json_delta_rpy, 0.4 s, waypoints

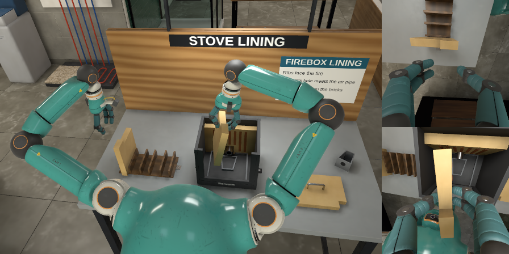R 405 -81 288, 0 17 -99, 14 -98 -17, 21, tips 0 -19 145, 12 19 146, -12 19 146. L 385 379 267, 1 0 -100, -100 0 -1, 43, tips 0 31 145, 12 -30 146, -12 -30 146. Base. Camera -442 -158 1038, 73 17 -66, 17 -98 -7

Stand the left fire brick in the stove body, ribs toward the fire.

{"right": {"position": {"x": 14.9, "y": 5.5, "z": -83.8}, "rotation": {"roll": 5.7, "pitch": 2.3, "yaw": -8.3}, "grip": 0.05, "thumb": {"thumb_x": 0.0, "thumb_y": 25.6, "thumb_z": -12.0}, "index": {"index_x": 0.0, "index_y": -20.9, "index_z": -8.1}, "middle": {"middle_x": 0.0, "middle_y": -19.9, "middle_z": -7.9}}, "left": {"position": {"x": 0.1, "y": 0.1, "z": -0.1}, "grip": 0.35, "thumb": {"thumb_x": 0.0, "thumb_y": 0.1, "thumb_z": 0.0}, "index": {"index_x": 0.0, "index_y": -0.1, "index_z": -0.1}, "middle": {"middle_x": 0.0, "middle_y": -0.1, "middle_z": -0.1}}}
